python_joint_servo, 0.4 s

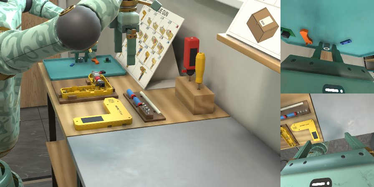R joints 146 57 -100 115 -106 127 -167, 440 -262 261, 0 1 -100, 0 -100 -1, 110. L joints 112 72 -114 113 -164 121 -88, 469 494 21, 1 59 -80, -100 1 0, 31. Torso joints 180. Base. Camera 95 -1418 616, 30 88 -36, 95 -32 2
right.servo_j([2.545, 0.999, -1.746, 2.000, -1.852, 2.224, -2.910])
right.gripper.move(0.110)
left.servo_j([1.963, 1.260, -1.985, 1.977, -2.859, 2.106, -1.534])
left.gripper.move(0.031)
torso.move(0.180)
base.move(0.000, 0.000, 0.000)

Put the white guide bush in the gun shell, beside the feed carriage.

left.servo_j([1.961, 1.251, -1.986, 1.966, -2.854, 2.113, -1.536])
left.gripper.move(0.016)
